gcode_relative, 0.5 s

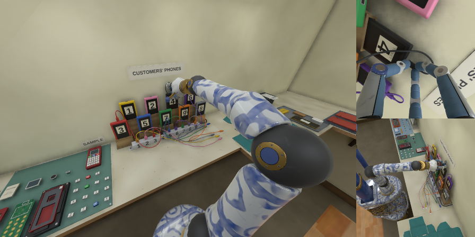R 613 -141 275, 94 1 -35, 35 -1 94, 9, tips 0 -21 145, 7 3 145, -8 3 145. Base. Head -26 35. Camera 19 112 516, 74 -36 -57, -44 -90 0

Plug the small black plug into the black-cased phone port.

G91 G1 X-0.4 Y0.2 Z-4.4 A0.0 B0.0 C0.0 S6.1
